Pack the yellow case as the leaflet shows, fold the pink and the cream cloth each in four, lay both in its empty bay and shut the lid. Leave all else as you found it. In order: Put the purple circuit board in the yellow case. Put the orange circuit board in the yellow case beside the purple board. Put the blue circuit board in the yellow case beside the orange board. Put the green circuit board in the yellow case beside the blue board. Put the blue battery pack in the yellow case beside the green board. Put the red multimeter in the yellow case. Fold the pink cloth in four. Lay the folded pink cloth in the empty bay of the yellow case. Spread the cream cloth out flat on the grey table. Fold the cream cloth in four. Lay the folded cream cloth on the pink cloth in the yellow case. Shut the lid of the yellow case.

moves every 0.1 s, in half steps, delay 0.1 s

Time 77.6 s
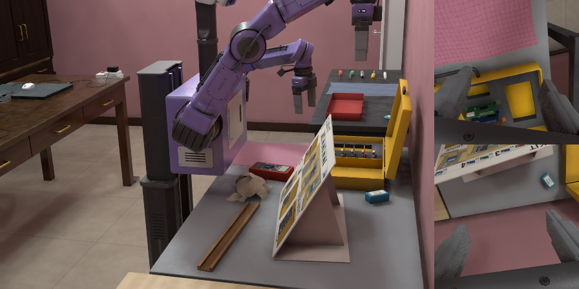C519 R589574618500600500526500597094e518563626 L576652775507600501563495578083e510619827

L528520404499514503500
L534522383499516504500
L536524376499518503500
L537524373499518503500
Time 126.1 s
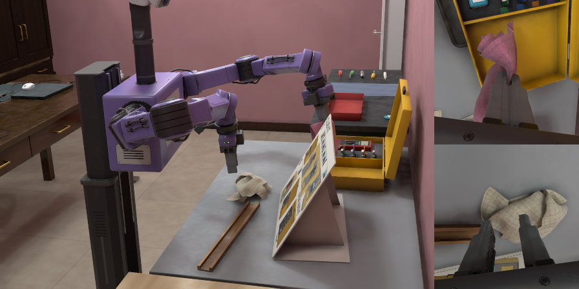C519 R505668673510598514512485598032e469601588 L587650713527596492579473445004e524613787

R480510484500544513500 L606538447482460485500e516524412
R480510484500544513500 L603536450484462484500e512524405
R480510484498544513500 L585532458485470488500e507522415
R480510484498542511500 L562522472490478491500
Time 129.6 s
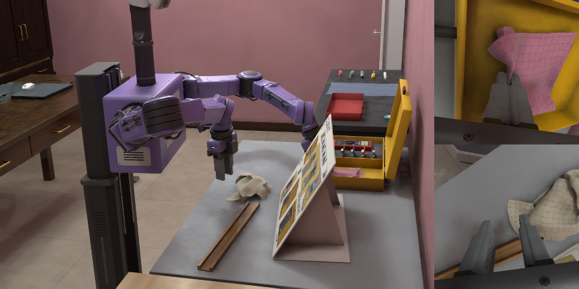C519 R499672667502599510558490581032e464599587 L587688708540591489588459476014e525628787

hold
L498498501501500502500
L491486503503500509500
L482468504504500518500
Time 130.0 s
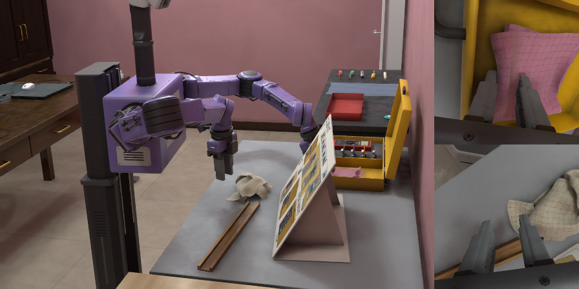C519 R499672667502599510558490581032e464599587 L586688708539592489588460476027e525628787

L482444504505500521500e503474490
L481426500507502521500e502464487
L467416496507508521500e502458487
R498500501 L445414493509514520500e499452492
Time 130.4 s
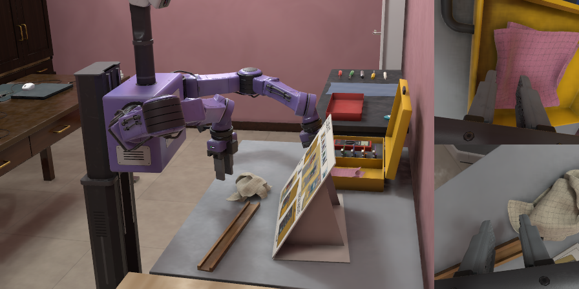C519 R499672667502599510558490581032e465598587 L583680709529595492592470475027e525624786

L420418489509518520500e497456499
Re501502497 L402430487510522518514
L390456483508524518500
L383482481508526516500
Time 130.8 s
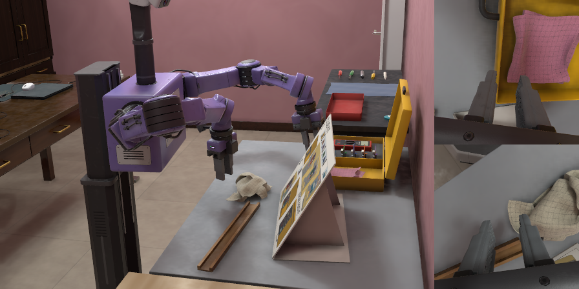C519 R499672667502599510558490581032e465598587 L571666707517598495592482465034e525616785

L376504479508528516500
L372520478507528514500e500498500
L371528476507528514500e502504495
L376530477505526513500e504508488
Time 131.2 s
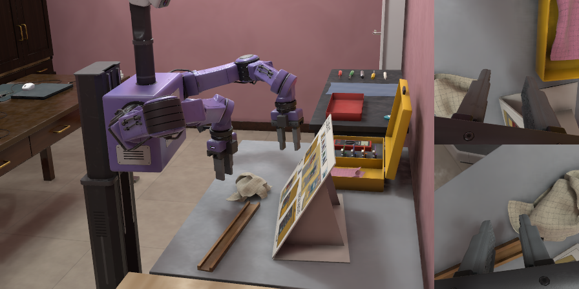C519 R499672667502599510558490581032e465599586 L551665703508600497586492450041e524612786

L400526479504522511500e504502486
L425520485503516509500e504504486
L458512493
hold
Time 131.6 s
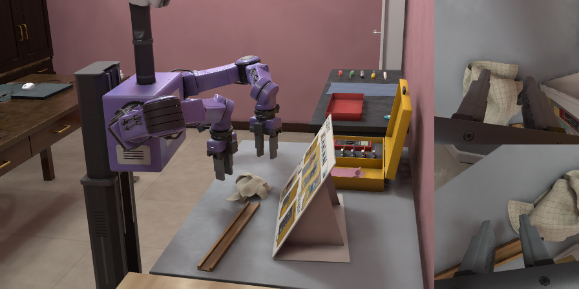C519 R499672667502599510558490581032e465599586 L533669700501600500579499438041e525613784

L496502499
hold
hold
R506516504496500501500 L497516492
R510534509492500501500 L493538486
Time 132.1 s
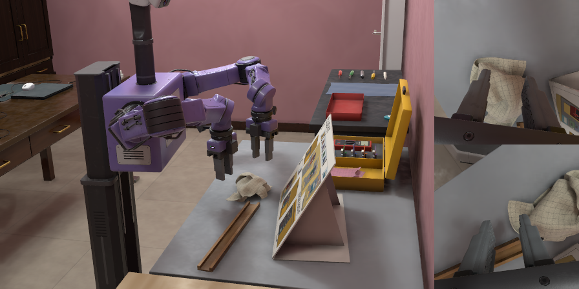C519 R499672667502599510558490581032e465599586 L530670700500600500578500437041e525614783

R518562515486500503500e565502541 L489570474e510540473
R521582518484500503500e579510553 L487592468e512554466
R518586515487500505500e573522547 L488594472e509558471
R510578511 L492582484
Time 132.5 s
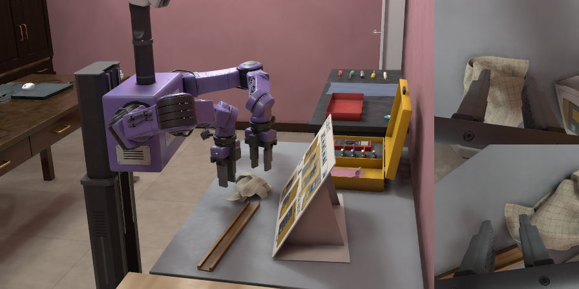C519 R501681669501600503558497582032e474599592 L529680696500600500578500437041e526619779

R504558505 L496554493
R501536502 L497530497
R500518500 L500514500
L500506500
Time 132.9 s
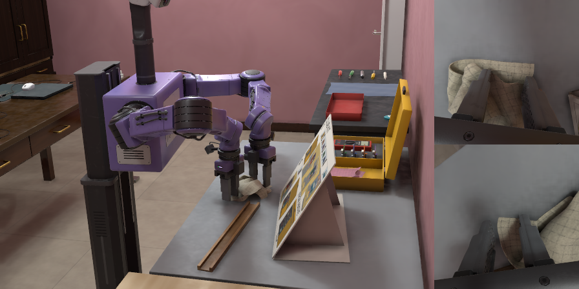C519 R503692671499600500558501582032e482603597 L528691694500600500578500437041e527625777

hold
R499502498500500500468 L500502500500500500490
L500502500500500500490
L500502500500500500490
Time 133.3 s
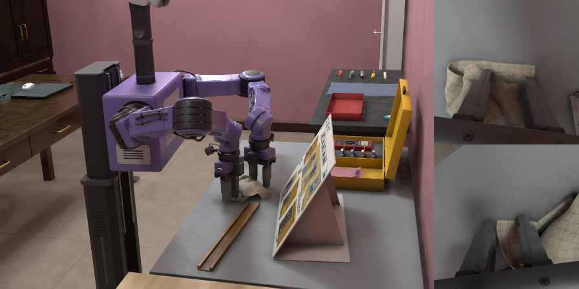C519 R503693671500600500558500582015e482603597 L528692694500600500578500437031e527626777

L500500500500500500490
R500502500 L500500500500500500490
L500502500500500500490
L500502500500500500494
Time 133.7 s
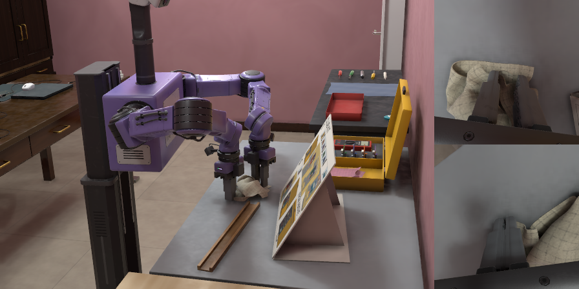C519 R502693671500600500558500582002e482603597 L528692694500600500578500437013e527626777

L502502499500500500494
R500502500500500500500
hold
hold
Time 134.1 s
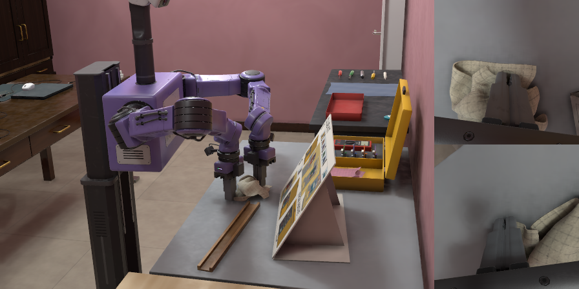C519 R502693671500600500558500582002e482603597 L528692694500600500577500437004e527626777

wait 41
R500492500500494500500 L501492502
R500480500500486500500 L501480502500498500500
R500458500500474500500e485486493 L501462502500494500500e499480504
R499440503500464500500e482484491 L499446504500492500500e498470507
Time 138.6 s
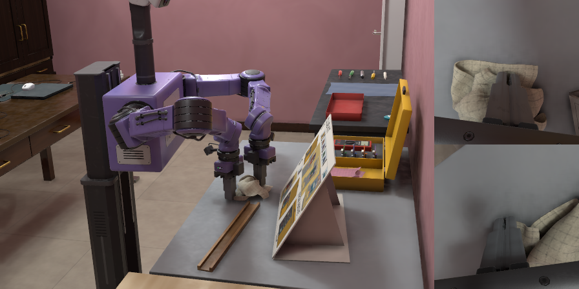C519 R503692671500600500555500583002e481602597 L528691694500600500578500437004e527625777

R497430510501458502500e484480495 L497434516500490500500e497462516
R498428518501454502500e491476503 L495430527501490502500e493456528
R496428527501454502500e498476511 L493430542501490502500e488456540
R495428535501454502500e503476516 L490430552501490504500e485456548
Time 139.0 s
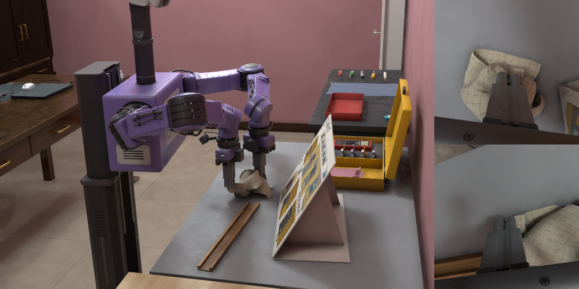C519 R502680672500600500535500594002e478599596 L527680696500600500581500441004e526619780

R494430538501454502500 L490430556503490503500e480456553
R494430538503454503500 L488430559503490503500e476456555
R494432538503454503500 L490430558503490501500e473456556
R494432538503454503500 L490430558501490504500e471462557
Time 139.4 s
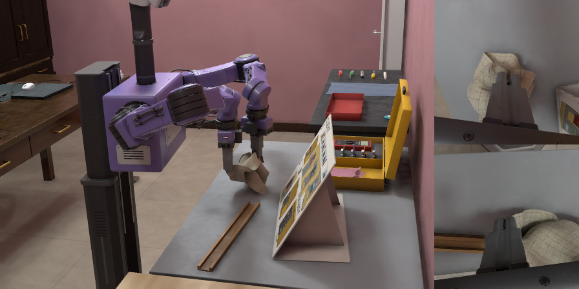C519 R502668678499600501507499600002e479595599 L526668705498600500584502446004e523611789

R494432538501452502500 L488430559501490504500e467464558
R494430538501452502500 L489430561501490504500e465466552
R492430539501454502500 L489430561501490504500e461464552
R491432537503454503500 L489432561503490503500e460468550
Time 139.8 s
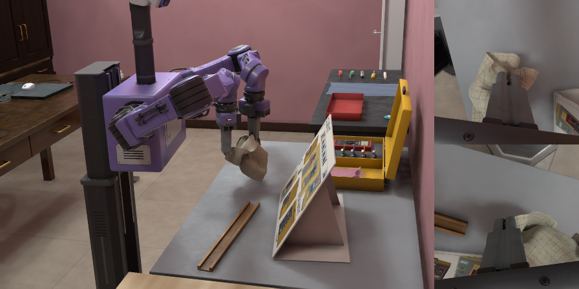C519 R501656685497600501479498598002e481591603 L524656716497600500587503452004e518605799

R490438539503454503500 L483436563503490503500e458474550
R486444541503454503500 L478442565503490503500
R481452544503454503500 L471450569502490506500
R478458548506454504500 L464458574503490508500
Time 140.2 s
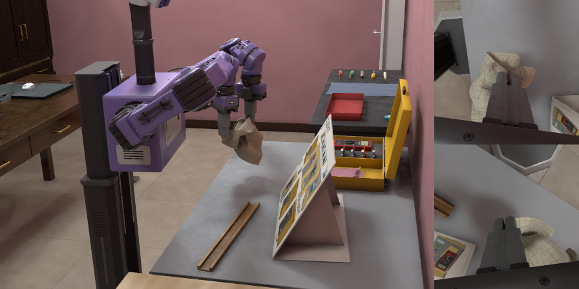C519 R499645691495600502453496588002e483588609 L522645726496600501590505457004e510600808

R474466549506454504500 L458466576503490508500
R471470550508454506500e526504538 L453470578504490507500
R469474551508454506500e526508540 L451472580504490507500
R469474551508456506500e527508542 L449474581505490509500
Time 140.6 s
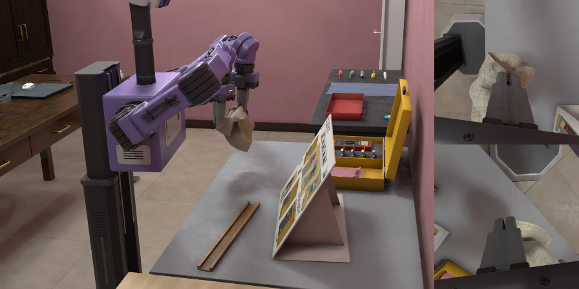C519 R495638700492600503431492572002e486586615 L515638739492600502592508463004e500599819

R468474549506456506500e524506545 L449474581505490509500
R469474551506454506500e523504547 L449474581505490509500
R468476549506454506500e523506549 L449474579504490507500
R470476548508456504500 L452476576504490507500
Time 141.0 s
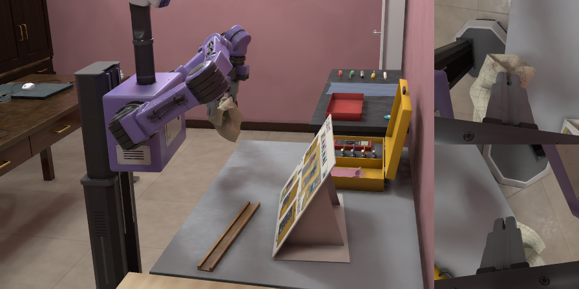C519 R489633709487599504414487550002e491587623 L506633753488599503594513469004e489603828

R475480538506466504500 L462480562
R482486527505476502500 L473486545502496506500
R492492513503486503500 L485492524
R498496505
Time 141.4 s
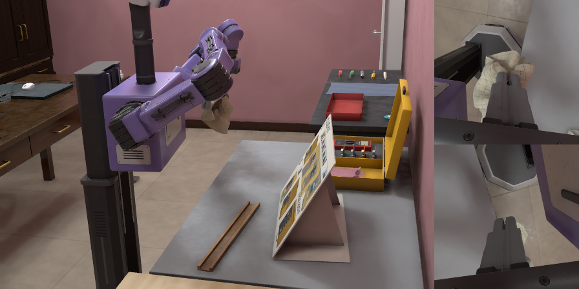C519 R485630716484599504406483529002e494588630 L499630765485599504595516473004e479608834

hold
hold
hold
hold
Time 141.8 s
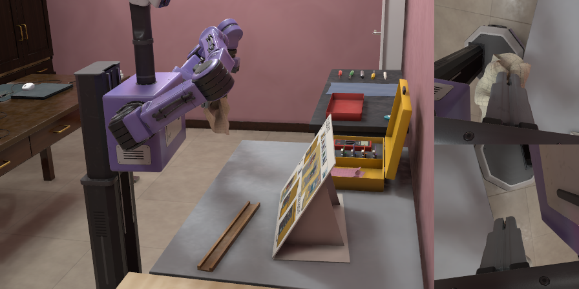C519 R485629717483598505405482526002e494588631 L498629766483599504595517474004e479609835

hold
hold
hold
hold
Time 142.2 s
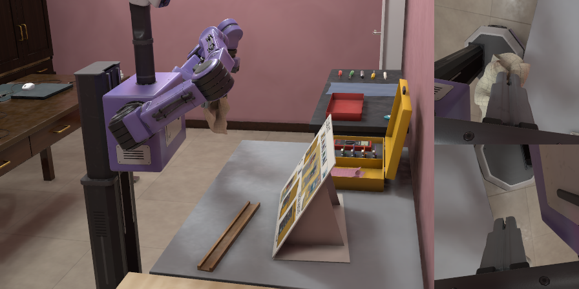C519 R485629717483598505405482526002e494588631 L498629766483598504595517474004e479609835

hold
hold
hold
hold
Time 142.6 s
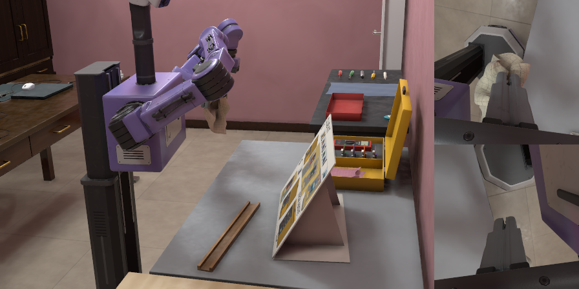C519 R485629717483598505405482526002e494588631 L498629766483598504595517474004e479609835

hold
hold
hold
hold
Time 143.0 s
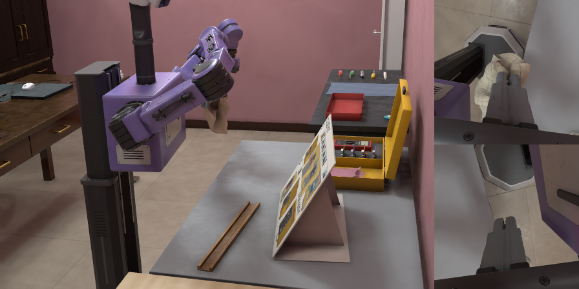C519 R485629717483598505405482526002e494588631 L498629766483598504595517474004e479609835

hold
hold
hold
hold
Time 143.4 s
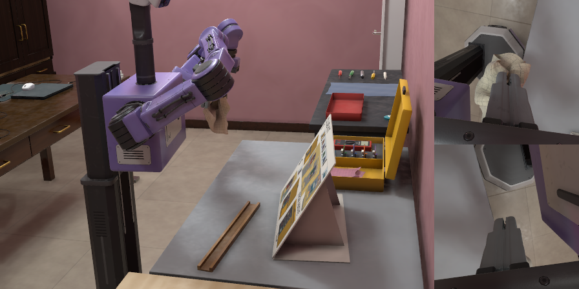C519 R485629717483598505405482526002e494588631 L498629766483598504595517474004e479609835

hold
hold
R499500498 L501500502
R499500496 L499500504
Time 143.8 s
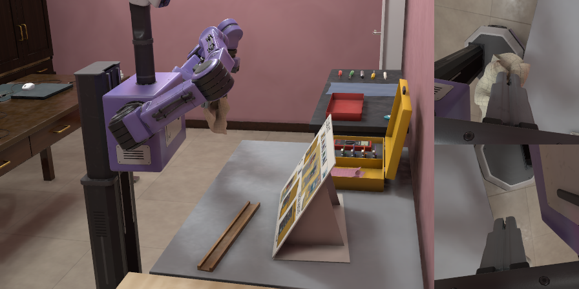C519 R485629717483598505405482526002e494588631 L498629766483598504595517474004e479609835

R497500492 L501500508
R496500489 L502500512
R496500489 L501500510
R497500491 L503500508
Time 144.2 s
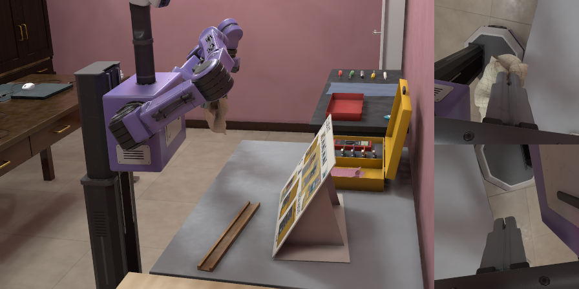C519 R484629716483598505405482526002e494588630 L498629767483598504595517474004e478610835

L501500504502500499495
hold
hold
hold
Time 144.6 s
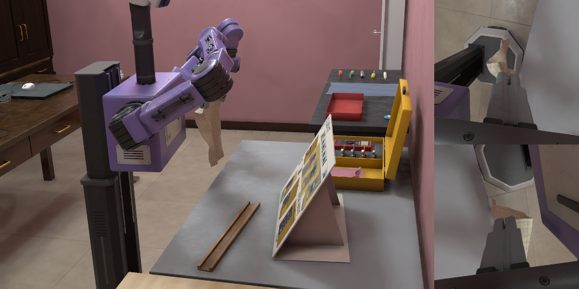C519 R484629715483598505405482526002e493588629 L499629768483599505595517474002e477611836

hold
hold
hold
hold
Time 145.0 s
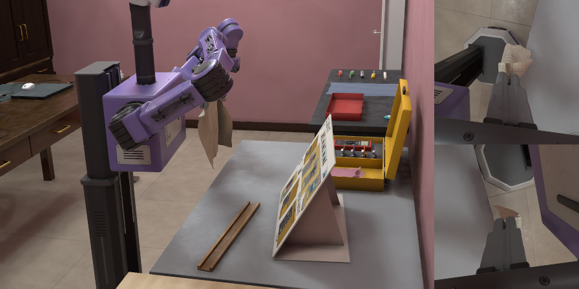C519 R484629715483598505405482526002e493588629 L499630768483599505595517474002e478610836

R499500498
hold
hold
hold
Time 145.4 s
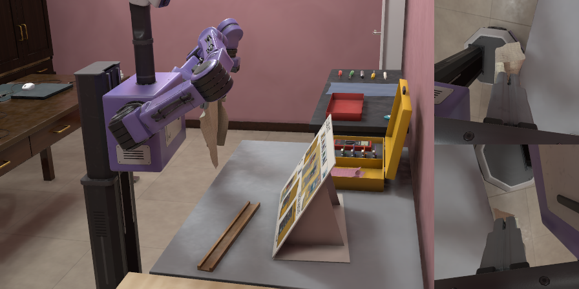C519 R484629715483598505405482526002e493588629 L499630768483599505595517474002e478610836

hold
hold
hold
hold
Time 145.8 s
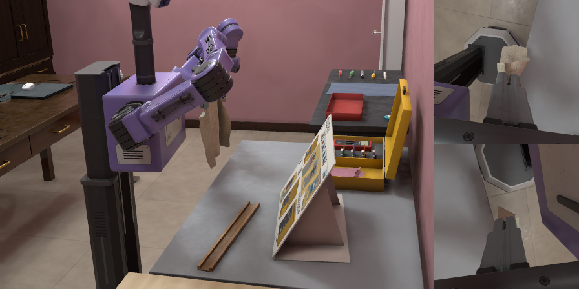C519 R484629714483598505405482526002e493588629 L499629768483599505595517474002e478610836

hold
hold
hold
hold
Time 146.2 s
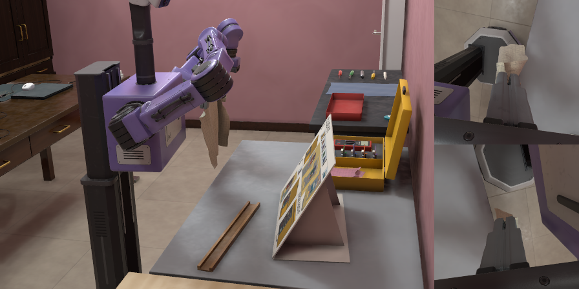C519 R484629714483598505405482526002e493588629 L499629768483599505595517474002e478610836

hold
hold
hold
hold
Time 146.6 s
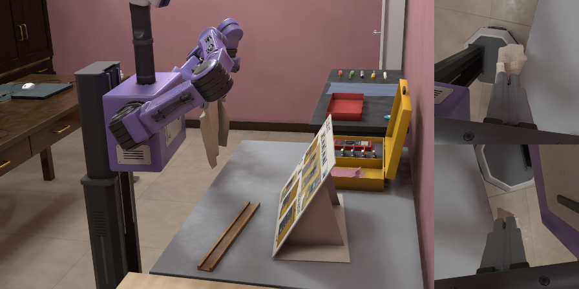C519 R484629714483598505405482526002e493588629 L499629768483599505595517474002e478610836

hold
hold
hold
hold
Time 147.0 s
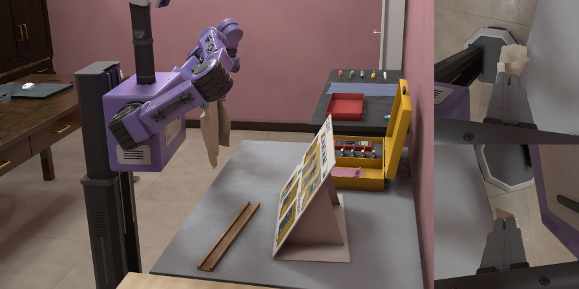C519 R484629714483598505405482526002e493588629 L499629768483599505595517474002e478610836

hold
hold
hold
hold
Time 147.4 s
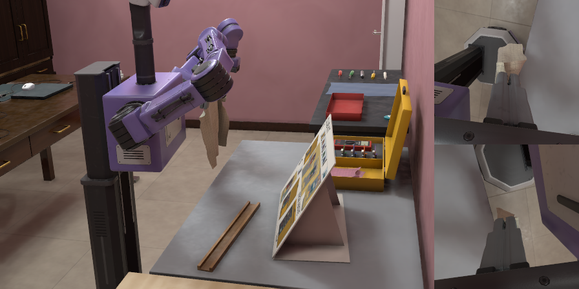C519 R484629714483598505405482526002e493588629 L499629768483599505595517474002e478610836

hold
hold
hold
R500512500501500502500 L500512500501500504500
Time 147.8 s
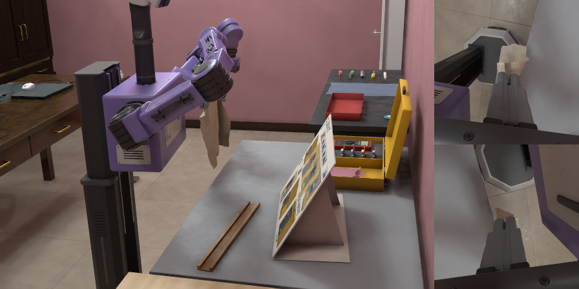C519 R484629714483598505405482526002e493588629 L499629768483599505595517474002e478610836

R498530501501500508500e516528497 L498528501503500508500
R498558501503500516500e525552493 L498556501503500516500
R500580500505500521500e532574489 L500580500505500521500
R509594497505500521500e530584483 L508594497505500521500
